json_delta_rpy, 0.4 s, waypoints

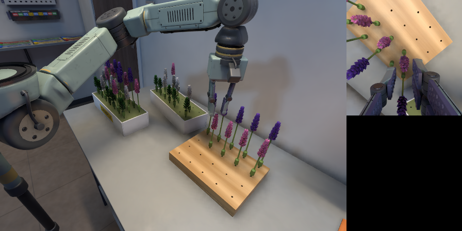R 668 -189 198, 0 0 -100, -78 63 0, 24. Base. Camera 297 -447 461, 51 64 -56, 79 -61 2

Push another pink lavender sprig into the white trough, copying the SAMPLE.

{"arm": {"position": {"x": 0.1, "y": -0.2, "z": -23.9}, "rotation": {"roll": -0.1, "pitch": 0.1, "yaw": 0.0}}}
